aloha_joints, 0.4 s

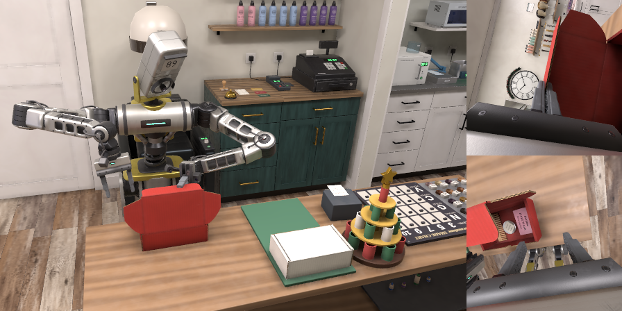R joints 122 48 -110 116 105 -73 64, 415 -153 184, 17 14 -97, 2 -99 -14, 70. L joints 78 42 -110 133 -39 -75 13, 453 46 195, 90 -40 15, 16 0 -99, 2. Torso joints 404. Base. Camera 1635 -110 906, -86 25 -44, 26 97 3
[1.361, 0.730, -1.926, 2.325, -0.688, -1.314, 0.222, 0.02, 2.129, 0.843, -1.920, 2.029, 1.838, -1.281, 1.120, 0.64, 0.404, 0.000, 0.000, 0.000]

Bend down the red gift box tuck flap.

[1.504, 0.768, -1.781, 2.403, -0.137, -1.230, 0.158, 0.00, 2.127, 0.842, -1.920, 2.028, 1.838, -1.281, 1.119, 0.64, 0.403, 0.000, 0.000, 0.000]
